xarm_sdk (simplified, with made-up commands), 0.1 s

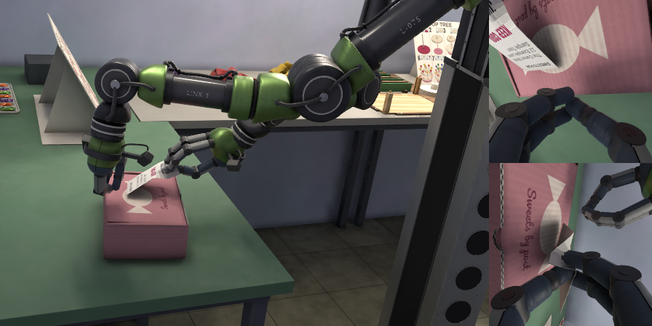R 560 35 138, 92 7 -38, 35 28 90, 0, tips 0 -5 144, 12 2 145, -12 4 145. L 685 100 117, -6 -52 -85, 32 80 -51, 0, tips 0 4 145, 12 -5 146, -12 -4 146. Base. Camera 662 1207 650, -19 -90 -38, -98 16 13
right.set_servo_cartesian([560.0, 34.9, 138.2, 113.0, 13.3, 100.0])
right.set_gripper_position(0)
right.move_thumb(0.0, -4.6, 143.6)
right.move_index(11.5, 1.7, 145.4)
right.move_middle(-11.5, 4.1, 144.7)
left.set_servo_cartesian([684.7, 100.0, 117.2, -149.3, 6.8, 161.9])
left.set_gripper_position(0)
left.move_thumb(0.0, 3.8, 145.1)
left.move_index(11.5, -5.1, 145.9)
left.move_middle(-11.5, -4.2, 146.3)
base.move(0.0, 0.0, 0.0)

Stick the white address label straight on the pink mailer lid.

right.set_servo_cartesian([566.7, 39.3, 142.6, 110.3, 17.0, 101.0])
right.set_gripper_position(1)
right.move_thumb(0.0, 7.1, 137.6)
right.move_index(11.5, -6.2, 141.5)
right.move_middle(-11.5, -5.7, 140.8)
left.set_servo_cartesian([690.7, 99.2, 117.2, -150.2, 7.9, 162.6])
left.move_thumb(0.0, 2.2, 144.0)
left.move_index(11.5, -3.7, 145.3)
left.move_middle(-11.5, -1.8, 145.4)
